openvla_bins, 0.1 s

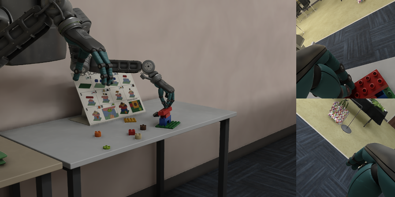R -152 -55 1115, 0 98 20, 86 10 -51, 96, tips 15 -12 123, 21 106 124, 4 106 125, -13 107 122. L 94 38 2118, 1 98 20, -93 -7 37, 0, tips 14 -43 123, 23 -48 125, 5 -49 125, -10 -43 56. Base. Camera 1308, 0 -98 -20

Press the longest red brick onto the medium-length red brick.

128 128 128 128 128 128 255 128 128 128 128 128 128 128 128 128 128 128 128 127 130 128 128 128 128 0 128 128 128 128 128 128 128 128 128 128 128 129 128 128 128
